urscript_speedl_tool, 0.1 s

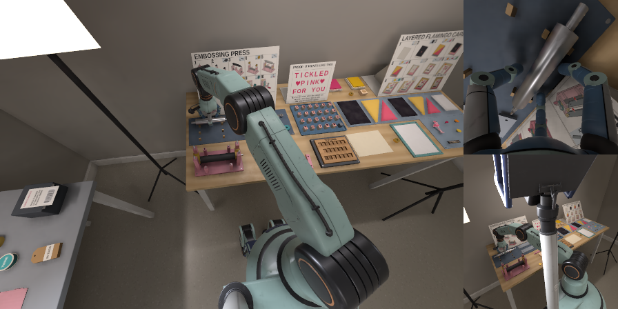R -114 670 579, 0 100 0, -14 1 99, 64, tips 0 -40 147, 34 20 147, -34 20 147. Base. Camera 694, 0 88 48, 100 0 0

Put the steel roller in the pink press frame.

speedl(in_tool([0.001, 0.001, 0.015, 0.00, 0.00, 0.00]), a=5)
rq_move(140)
set_thumb([0.000, 0.000, 0.000])
set_index([0.000, 0.000, 0.000])
set_middle([0.000, 0.000, 0.000])
set_base([0.000, 0.000, 0.00])
